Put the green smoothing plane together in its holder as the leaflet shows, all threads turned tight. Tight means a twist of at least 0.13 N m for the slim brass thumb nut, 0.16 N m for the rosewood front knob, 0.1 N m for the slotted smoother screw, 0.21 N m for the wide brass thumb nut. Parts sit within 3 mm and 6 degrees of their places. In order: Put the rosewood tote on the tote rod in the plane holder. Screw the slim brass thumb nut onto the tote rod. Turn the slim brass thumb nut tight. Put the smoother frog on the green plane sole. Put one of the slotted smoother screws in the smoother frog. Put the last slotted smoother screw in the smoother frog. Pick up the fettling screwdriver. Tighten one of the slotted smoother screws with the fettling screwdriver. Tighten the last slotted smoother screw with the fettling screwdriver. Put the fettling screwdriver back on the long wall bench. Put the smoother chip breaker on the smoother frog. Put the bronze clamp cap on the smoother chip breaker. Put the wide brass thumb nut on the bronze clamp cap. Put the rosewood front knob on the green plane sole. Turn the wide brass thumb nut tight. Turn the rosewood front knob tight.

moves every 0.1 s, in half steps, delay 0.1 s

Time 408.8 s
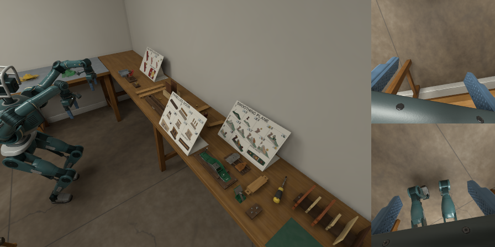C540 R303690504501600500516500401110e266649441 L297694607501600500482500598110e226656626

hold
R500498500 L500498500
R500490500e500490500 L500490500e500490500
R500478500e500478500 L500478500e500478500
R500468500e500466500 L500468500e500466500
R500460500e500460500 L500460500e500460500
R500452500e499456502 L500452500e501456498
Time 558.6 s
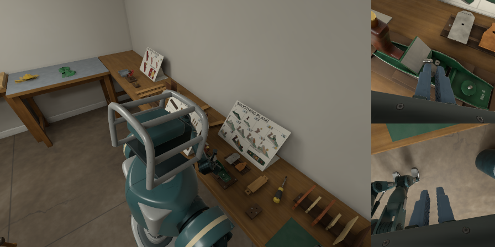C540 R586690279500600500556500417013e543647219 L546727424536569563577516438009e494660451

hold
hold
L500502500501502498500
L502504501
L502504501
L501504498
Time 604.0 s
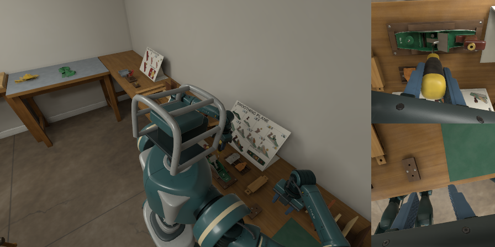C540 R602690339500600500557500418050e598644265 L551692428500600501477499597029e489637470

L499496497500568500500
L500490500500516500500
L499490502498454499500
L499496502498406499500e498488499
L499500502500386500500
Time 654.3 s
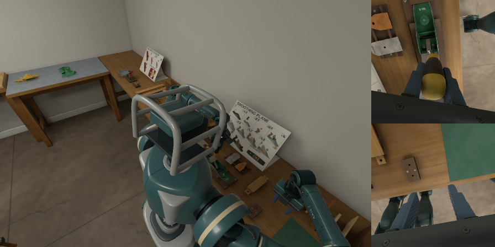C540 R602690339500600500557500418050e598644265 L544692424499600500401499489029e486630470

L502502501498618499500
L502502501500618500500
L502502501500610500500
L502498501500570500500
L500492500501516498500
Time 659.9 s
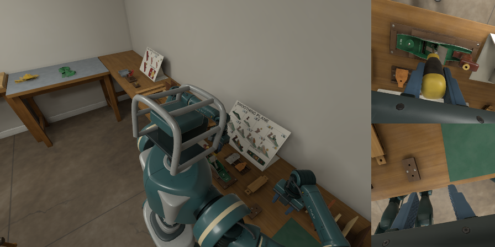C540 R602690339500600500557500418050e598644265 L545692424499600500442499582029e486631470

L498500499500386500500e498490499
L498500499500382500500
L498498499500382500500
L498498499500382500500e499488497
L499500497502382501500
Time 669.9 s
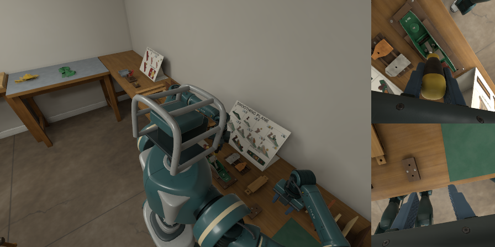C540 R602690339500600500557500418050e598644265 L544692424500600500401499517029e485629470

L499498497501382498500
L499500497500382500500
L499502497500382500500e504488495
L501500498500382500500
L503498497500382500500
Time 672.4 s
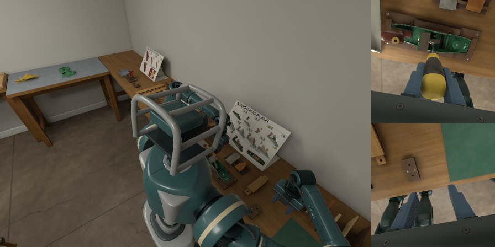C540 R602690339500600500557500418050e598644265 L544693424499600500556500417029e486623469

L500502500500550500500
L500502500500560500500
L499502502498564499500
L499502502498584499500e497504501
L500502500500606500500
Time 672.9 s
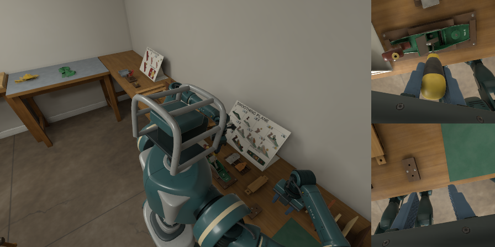C540 R602690339500600500557500418050e598644265 L544693424499600500509500400029e486625469

L502502501500616500500
L502502501500618500500
L501502503498618499500e494508504
L501502503498618499500
L502502501498618499500
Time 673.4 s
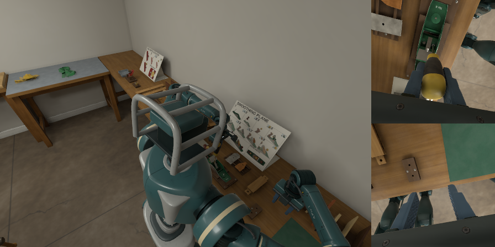C540 R602690339500600500557500418050e598644265 L544693424499600500415499447029e486627470

L502502501500618500500e499506502
L502502501498620499500
L502502501498620499500
L500502500500618500500
L501502498500610500500e502506501
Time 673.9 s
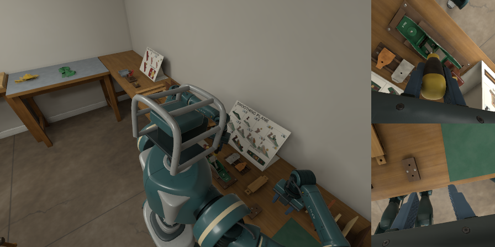C540 R602690339500600500557500418050e598644265 L544693424499600500416499554029e486630470

L502498501500568500500
L500492500500516500500
L500492500500454500500
L500496500501406498500e496486499
L499498502501384498500
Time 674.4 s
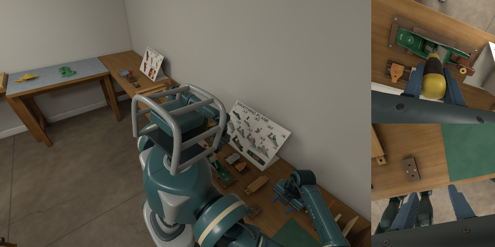C540 R602690339500600500557500418050e598644265 L544692424500600500425499566029e486630470

L497498501500382500500
L498500499500382500500
L499500497500382500500e501490498
L499500497500382500500
L499500497500382500500
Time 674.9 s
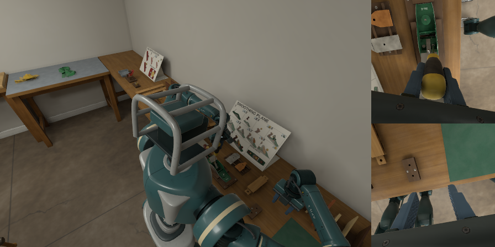C540 R602690339500600500557500418050e598644265 L544692424499600500408500462029e486627470

L499500497501382498500e502486494
L501500498503382499500
L501500498502382501500
L503500499500382500500
L503500499500382500500e501486496
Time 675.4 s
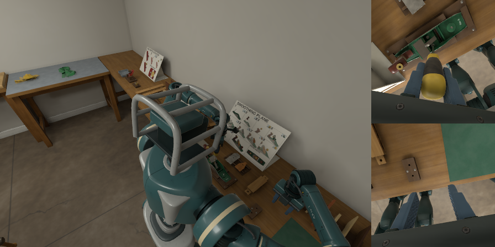C540 R602690339500600500557500418050e598644265 L544692424499600500494500400029e486624469

L503500499500388500500
L503502499500426500500
L502502501500468500500
L499502504500490500500
L496502505
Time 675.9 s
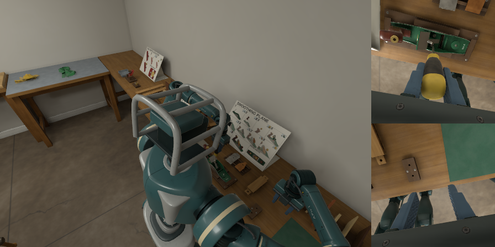C540 R602690339500600500557500418050e598644265 L545692424499600500559500419029e487622468

L494502506
L494502506
L497502501504500501500
L503502497
L506502494
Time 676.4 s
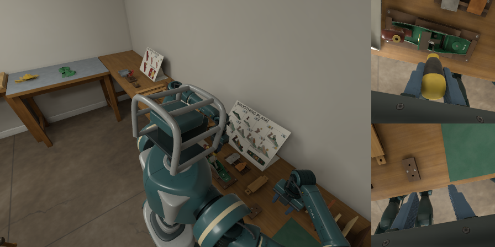C540 R602690339500600500557500418050e598644265 L544692424500600500559500419029e485623469

L506502494
L503502499498506499500
L497502501497510497500
L497502503
L499502502498502499500
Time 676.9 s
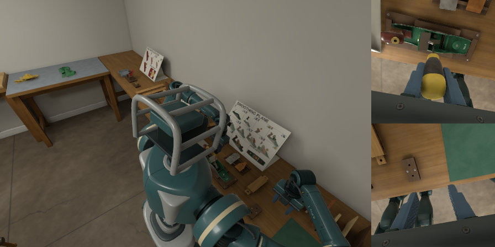C540 R602690339500600500557500418050e598644265 L544693424500600501556501417029e486623468

hold
hold
L500502500500546500500e500500500
L500502500500592500500
L500502500500610500500
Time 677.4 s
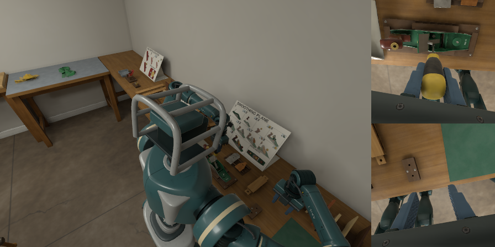C540 R602690339500600500557500418050e598644265 L544693424499600500525500403029e486624469

L499502502498612499500e499510502
L499502502498610499500
L500502500500610500500
L500502500500610500500
L501502503500610500500e500504500
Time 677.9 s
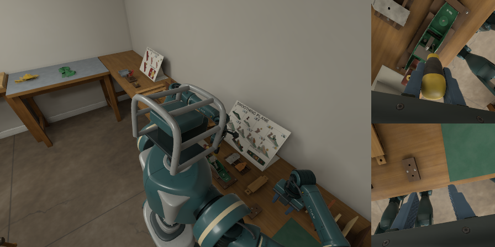C540 R602690339500600500557500418050e598644265 L544693424500600500436500423029e486626469

L501502503500610500500
L502502501500610500500
L502502501500612500500
L502502501500612500500
L502502501500610500500e499504502
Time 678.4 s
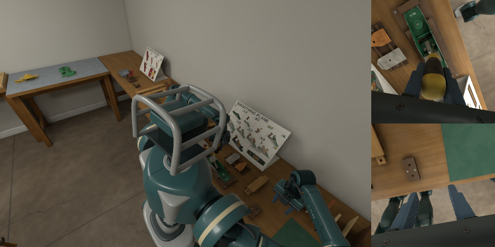C540 R602690339500600500557500418050e598644265 L544693424499600500402499518029e486628470

L502502501498610499500
L502502501500610500500
L502502501500610500500e499506502
L502502501498610499500
L502502501498602499500
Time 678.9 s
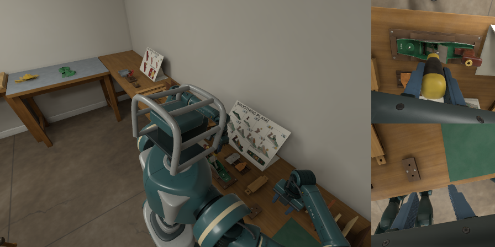C540 R602690339500600500557500418050e598644265 L544693424499600500465500594029e486630470

L500502500501566498500
hold
hold
L502502501
L502502501500506500500
L502502501500522500500
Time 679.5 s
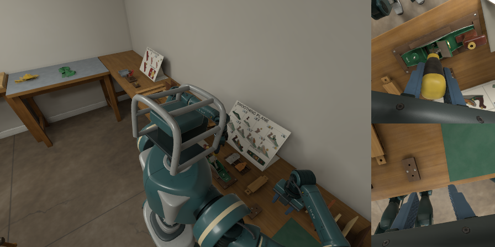C540 R602690339500600500557500418050e598644265 L544693424500600500503500600029e486632471

L502502501501534498500e501494498
L500502500501526498500
L500502500501512498500
L502502501
hold
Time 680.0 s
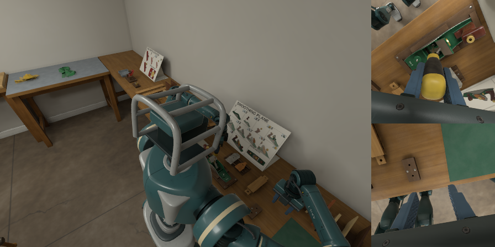C540 R602690339500600500557500418050e598644265 L544693424500600500520500598029e486631470

L502502501501506498500
L500502500501522498500
L500502500501536498500
L500502500501528498500
hold
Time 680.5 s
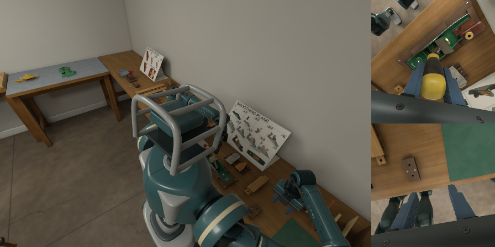C540 R602690339500600500557500418050e598644265 L544693424500600500533500594029e486631471

L502502501
hold
R499500504499502502496
R486496522506514506500 L502500501501498498500
R471492545513530511500 L502498501501492498500
R456488565517544517500 L502490501
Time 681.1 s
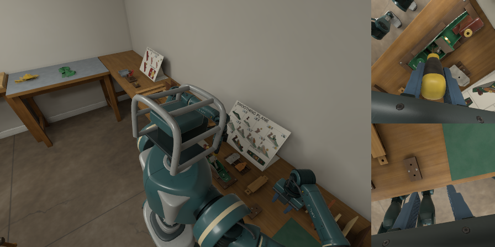C540 R601689341498600502553503415046e598644266 L544693424500600500536500593029e486632471

R446484580519554524500e516498533 L500478500e498496499
R441482587519558530500e516498538 L498462499e497480497
R440482589519558535500e514506537 L500446500
R440480589519558536500e514506539 L502428501
R440480589516558540500e513512541 L500420500500496500500
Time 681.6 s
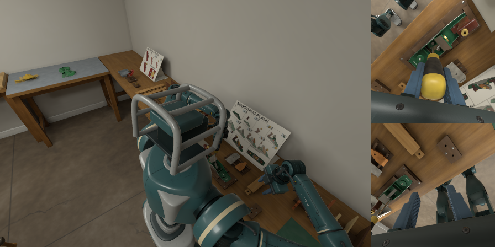C540 R585685365480594528498528404046e603645278 L545683424500600500533500594029e485626470

R440478589512556543500e512514543 L501434498498484499500
R440478589511554546500 L503454499496470499500
R442478590508550548500 L503478499492446497500
R443478588508548550500 L503492497489426496500
R446478585506544549500 L504502495486418497500
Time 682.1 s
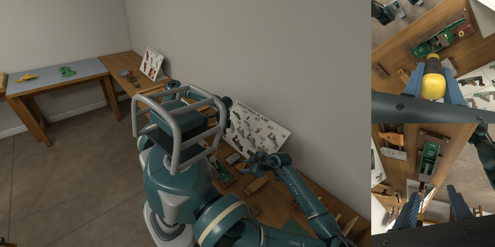C540 R570680387465580549446525420046e606648289 L545670424502600497510502600029e483621469

R451480578504538548500 L504508495485416499500e480498503
R462486559503528539500 L503510497483416500500
R475490540501520526500e501508522 L504510495482416502500
R488494521502510513500e501500509 L502510494482416504500
L504510495481416506500
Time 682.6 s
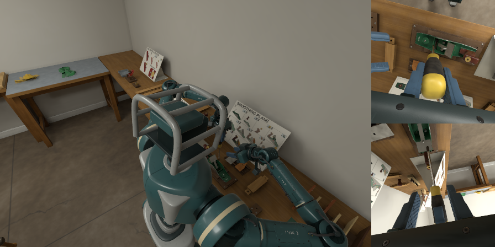C540 R559675405455562564418501442046e607653300 L546672423509599487436516575029e478621470

L504510495480416508500
L503510497480418510500
L503508497477420511500e480500501
L504508495476418513500e480496501
L504508495476418515500
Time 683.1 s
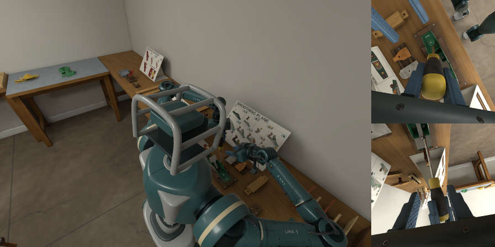C540 R558675406455561565418500443046e607653301 L547675422516596476401515496029e472623471

L504510495476420515500
L503510497473420516500
L503510497472422520500
L503508497471422521500e485500501
L504508495469422521500e483498500
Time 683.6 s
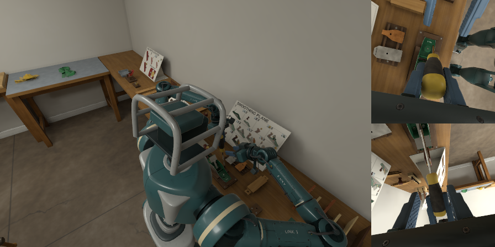C540 R558675406455561565418500443046e607653301 L548677421522592467426494433029e469625472

L502508494468424523500e485504501
L501508496468426525500e487504500
L503508497466426528500e489504500
L506508496466428528500e489500500
L504510495466430528500
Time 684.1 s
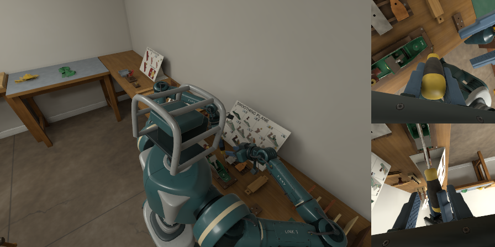C540 R558675406455561565418500443046e607653301 L549679419528586458492459409029e465625472

L503506497469436527500
L501502498479462518500
L500502500
L500500500500498500500
hold
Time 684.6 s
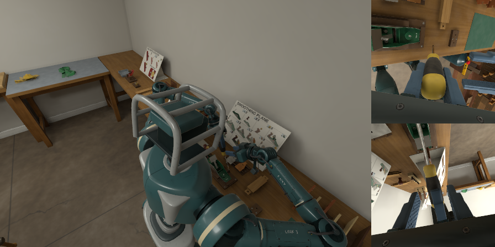C540 R558675406455561565418500443046e607653301 L550681419532582452539443427029e463626472

hold
R491516514498502499494
R484530528
R476538536
R474538537
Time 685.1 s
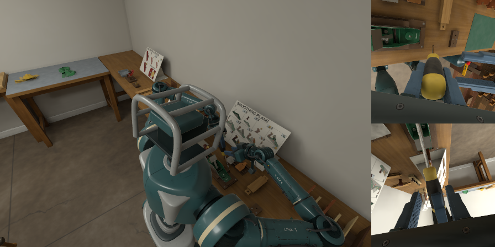C540 R557678409456562565417499444040e607654304 L550681419532582453539443427029e463625472

R478532532 L500500500
R482524526500502500500
R491514514
hold
R500500500
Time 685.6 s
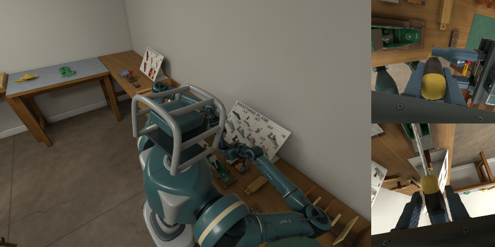C540 R551686417456562565417499444040e605658313 L550681419532582453539443427029e463626472

hold
R500500500500500500460
hold
hold
hold
hold
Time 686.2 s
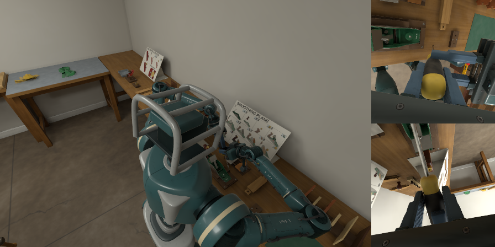C540 R551686417456562565417499444030e605658313 L550681419532582453539443427029e463626472

hold
L500500500500500500521
hold
hold
hold
hold
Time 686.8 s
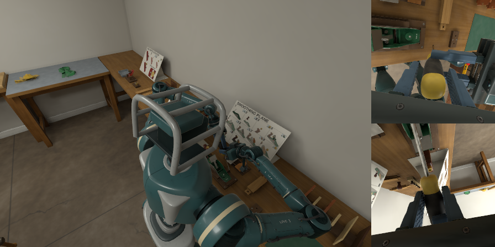C540 R552686417456562565417499444030e605658313 L550681419532582453539443427050e463626472

hold
L496490505
L488472515
L482458527
L473450535
R510504495500494494500 L466470537512500508500
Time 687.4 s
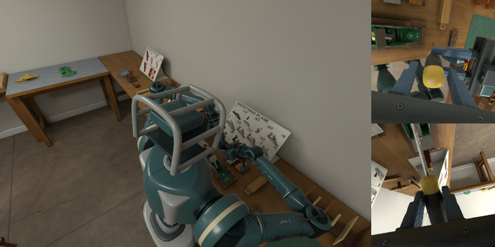C540 R551686417456562565417499444030e605658313 L547676422532582453539443427050e459625472

R533516486501486479500 L456510533534500525500
R559526479499476466500 L453544530549500535500e531458492
R578536471499466455500 L452564527554500539500e548454490
R589542466499460451500 L458562523550500533500
R591544465497456450500 L469546516538500524500
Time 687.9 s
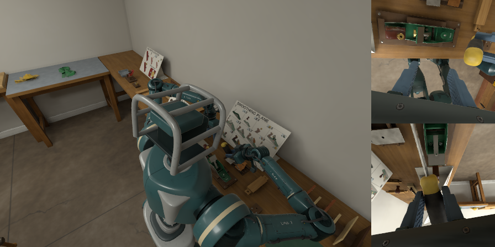C540 R563691412461572557430517431030e606656310 L536680431512598482548478415050e460619470

R591542465495452449500 L480526510522500514500
R592542463492450452500e503478499
R594542463491448454500 L497502501
R594542463490446458500
R594542463486444461500
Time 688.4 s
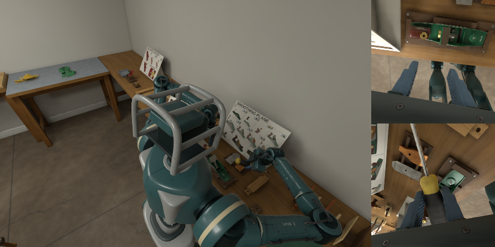C540 R588703402476590538480533408030e607652307 L531687433500600500549500413050e467615469

R592542463484444462500
R591540465483442464500
R594540463482442468500
R594538463478442473500
R594538463475440474500
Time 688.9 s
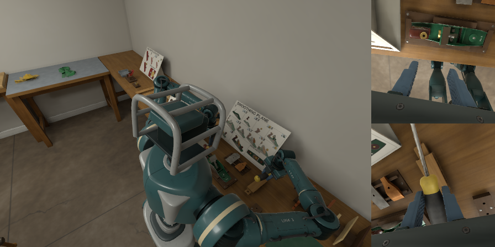C540 R614715391494599514540515409030e607651311 L531687433500600500549500413050e467615469

R587542465476444479500
R574548471478452484500
R552548480485468488500
R522544493494486494500
R504532499
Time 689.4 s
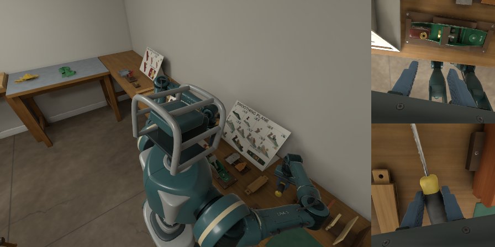C540 R635726383509599493576489436030e605653319 L531687433500600500549500413050e467615469

R499514502
hold
hold
hold
R500520500
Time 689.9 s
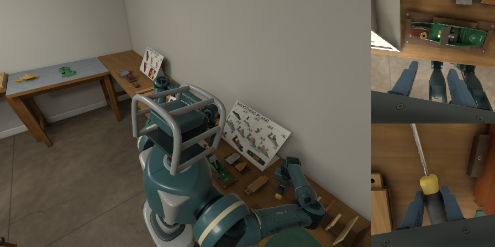C540 R636731383510599493577488438030e604655320 L531687433500600500549500413050e467615469

R503538499
R504536499
R503524499
R501518498
R503514499
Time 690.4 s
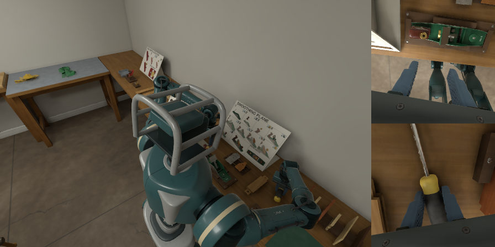C540 R636738382510599493577488437030e603659321 L531687433500600500549500413050e467615469

R503508499
R500504500
hold
hold
R500504500500500500516
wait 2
